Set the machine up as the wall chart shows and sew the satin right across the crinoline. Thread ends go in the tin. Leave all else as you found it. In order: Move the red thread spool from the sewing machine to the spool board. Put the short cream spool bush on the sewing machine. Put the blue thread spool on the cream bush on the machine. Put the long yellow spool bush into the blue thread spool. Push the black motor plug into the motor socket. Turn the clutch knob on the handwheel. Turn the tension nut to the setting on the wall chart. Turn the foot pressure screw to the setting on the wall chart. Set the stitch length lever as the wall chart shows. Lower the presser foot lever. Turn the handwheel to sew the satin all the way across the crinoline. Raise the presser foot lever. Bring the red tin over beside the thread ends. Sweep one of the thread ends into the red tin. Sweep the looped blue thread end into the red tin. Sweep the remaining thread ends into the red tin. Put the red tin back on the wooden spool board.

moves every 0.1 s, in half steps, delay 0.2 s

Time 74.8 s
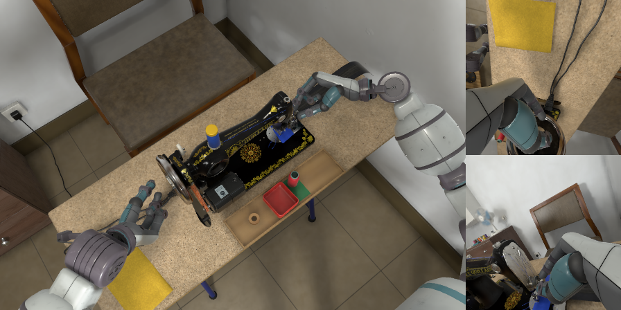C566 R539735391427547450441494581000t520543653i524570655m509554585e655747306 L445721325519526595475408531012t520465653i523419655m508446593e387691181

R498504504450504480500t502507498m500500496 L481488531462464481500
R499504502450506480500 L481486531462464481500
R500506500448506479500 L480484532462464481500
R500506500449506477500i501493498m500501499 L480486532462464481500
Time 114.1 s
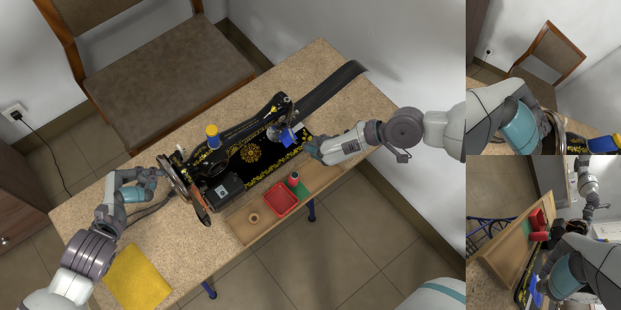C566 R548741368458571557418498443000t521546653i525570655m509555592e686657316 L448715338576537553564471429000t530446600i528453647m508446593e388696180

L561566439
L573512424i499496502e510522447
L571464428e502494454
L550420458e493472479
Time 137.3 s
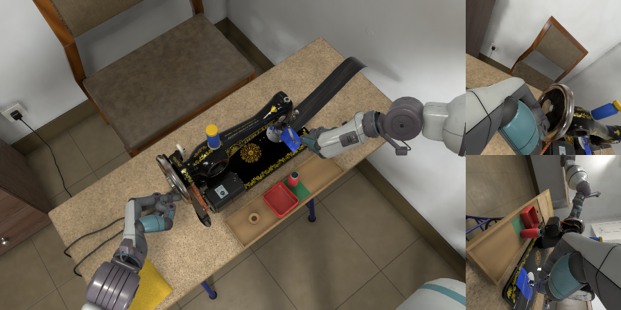C566 R546735370458570557418498443000t521546653i525570655m509555592e686658316 L459719322575538554565471430000t530446600i526443652m508446593e396716168

L458534586i500502499e506518561
L479576556i499499501e515534532
L503600521i499498502e520544501
L536598477i499497502
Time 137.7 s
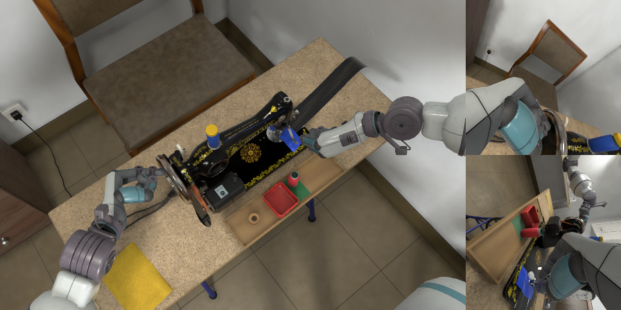C566 R546736371458571557418498443000t521546653i525570655m509555592e686658316 L448715337576538553564470429000t530445600i528451648m508446593e395715181

L561572443
L575520425
L574470427i499498501
L554424453e490476484
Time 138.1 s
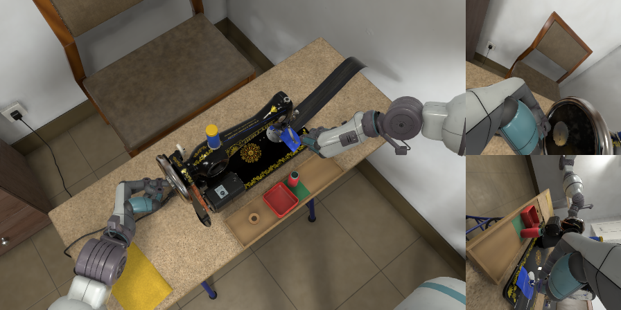C566 R546736371458571557418498443000t521546653i525570655m509555592e686658316 L451733333576538553564471429000t530446600i528450649m508446593e399722175

L530400488e480462517
L497406534e480466550
L471430568e484478573
L458478586i500499500e494498575
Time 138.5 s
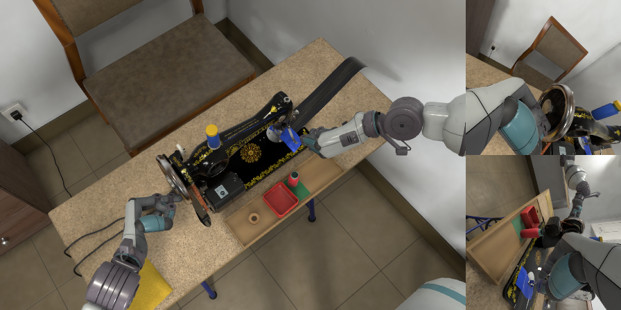C566 R546736370458570557418498443000t521546653i525570655m509555592e686658316 L459720322575538554565471430000t530446600i527447651m508446593e397718168

L458518586e503514566
L477524556
L499510524
L511498510i499494503
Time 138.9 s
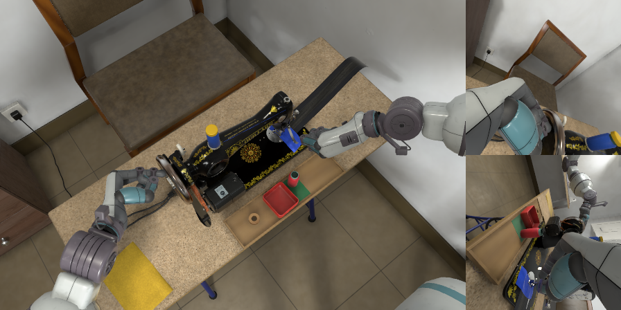C566 R546736371458571557418498443000t521546653i525570655m509555592e686658316 L448714337576538553564470429000t530446600i528453647m508446593e395715181

hold
L512506508
L509546513
L511592510
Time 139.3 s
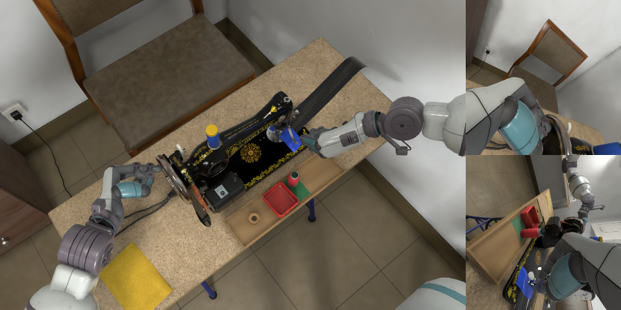C566 R546736370458570557418498443000t521546653i525570655m509555592e686658316 L447715339576538553564471429000t530446600i528452648m508446593e395716182

L533600478e521540470
L558578446e518530446
L575524425e513516442
L576474423i499496502e505498449
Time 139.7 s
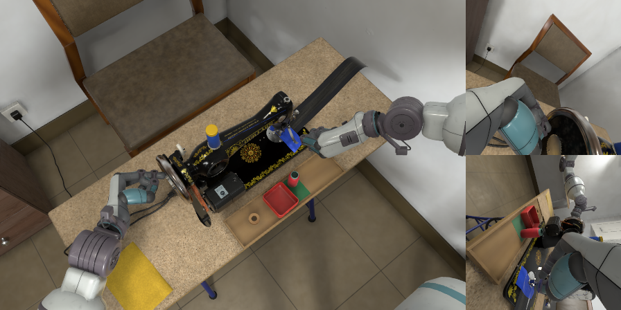C566 R546736371458571557418498443000t521546653i525570655m509555592e686658316 L448729338576538553564470429000t530446600i528451648m508446593e398722179

L555426451e492480480
L530402488e483470516
L498404532i500501500e480470550
L472428566e483478572
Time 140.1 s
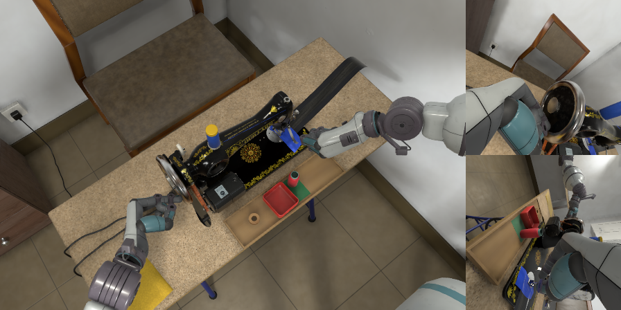C566 R546736370458570557418498443000t521546653i525570655m509555592e686658316 L459726322575538554565471430000t530446600i527448650m508446593e399721167

L458478586i500501500e492496574
L455526587
L473572560
L498604526i499496502
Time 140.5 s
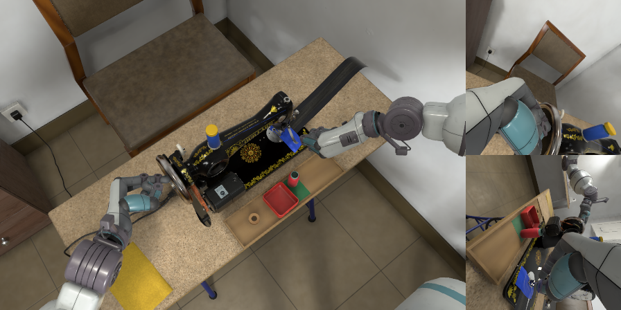C566 R546736371458571557418498443000t521546653i525570655m509555592e686658316 L451712333576538553564471429000t530446600i528452648m508446593e395716178

L534602481i499496502e523542471
L560576445e520532445
L575522425i499496502e513516442
L575474425e503500448
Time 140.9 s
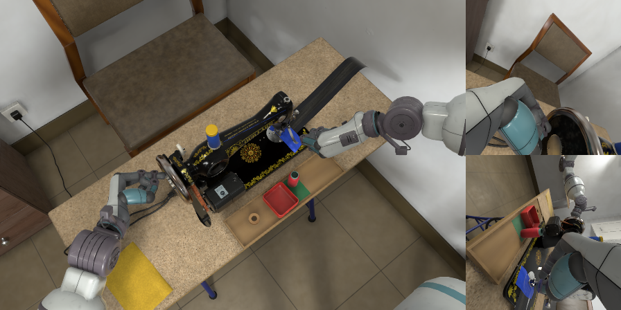C566 R546736371458571557418498443000t521546653i525570655m509555592e686658316 L448729338576538553564470429000t530446600i528451649m508446593e398722179

L555428451i499497501e492482480
L531404486e483470516
L498402532e480468550
L472428566e484478573
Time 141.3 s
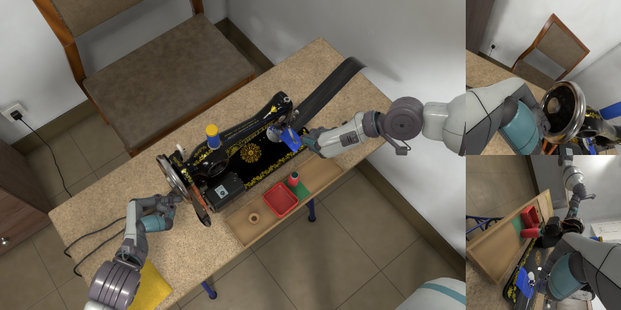C566 R546736370458570557418498443000t521546653i525570655m509555592e686658316 L458726322575538554565471430000t530446600i527447651m508446593e399722167

L458476586i499500500e494498575
L455526587i499500500e504516564
L474572561i499498501e514532536
L498602526e521542503
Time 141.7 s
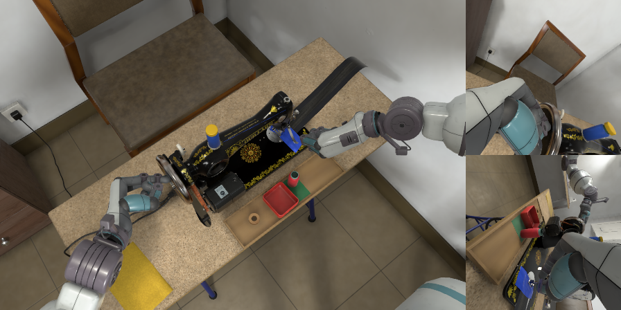C566 R546736371458570557418498443000t521546653i525570655m509555592e686658316 L451712333576538553564471429000t530446600i528451648m508446593e396717178

L532602480
L559578444
L573524424
L573472424
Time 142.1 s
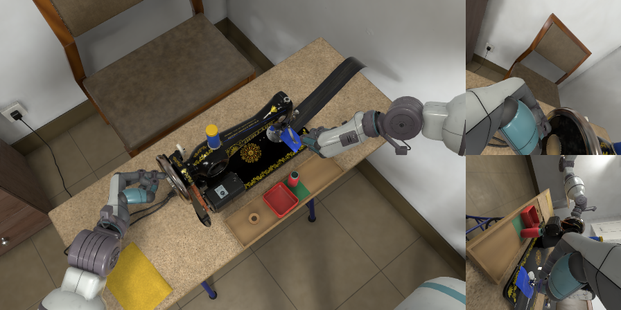C566 R546736371458571557418498443000t521546653i525570655m509555592e686658316 L448729338576537553564470429000t530446600i528453647m508446593e399723179

L555428451i499497502e490476479
L531404486e479464516
L498404532
L472428566i500501500
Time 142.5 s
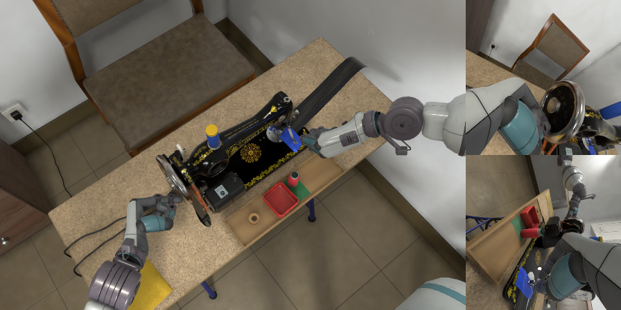C566 R546736370458570557418498443000t521546653i525570655m509555592e686658316 L459726322575538554565471430000t530446600i528449649m508446593e400723167

L456476585
L455526587e504512564
L474574563i499498501e514528536
L498604528e522542504
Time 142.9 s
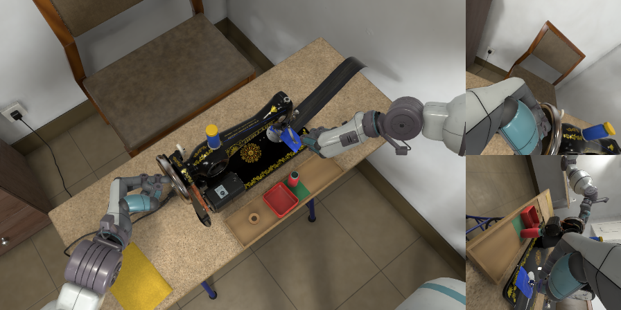C566 R546736371458570557418498443000t521546653i525570655m509555592e686658316 L451712333576538553564471429000t530446600i528452649m508446593e396718178

L534602481i499496501e524544469
L561576443i499496502e520536445
L577524424i499496501e514518440
L575472425
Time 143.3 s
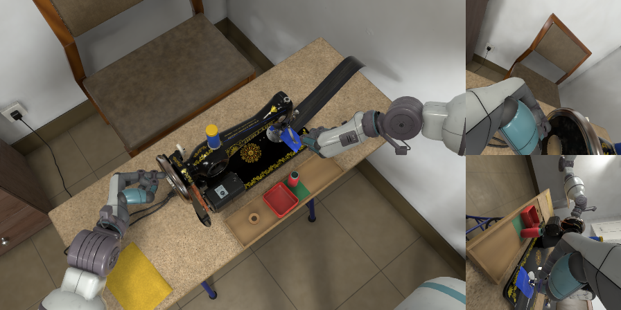C566 R546736371458571557418498443000t521546653i525570655m509555592e686658316 L447729338576537553564470429000t530446600i528450649m508446593e399724179

L556426454i499497501
L531402486i499499501
L498404532i499499501e477468551
L472428566i500501500e482476573
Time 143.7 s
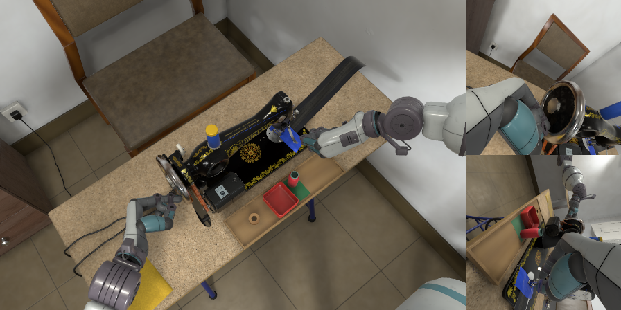C566 R546736370458570557418498443000t521546653i525570655m509555592e686658316 L458726323575538554565471430000t530446600i527447650m508446593e400723167

L458476586i500501500e494496575
L457526588e506514565
L474574561e515532537
L498604526e522544504
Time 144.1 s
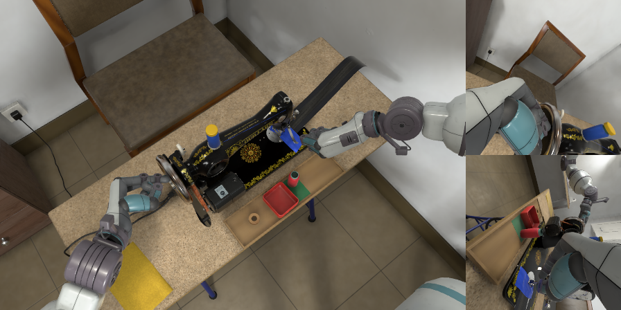C566 R546736371458570557418498443000t521546653i525570655m509555592e686658316 L451712333576538553565471429000t530446600i528450649m508446593e397718179

L533602483i499497501e524544469
L560574445i499497501e522536446
L576522426i499497501e514518440
L576474426i499497501e504500451
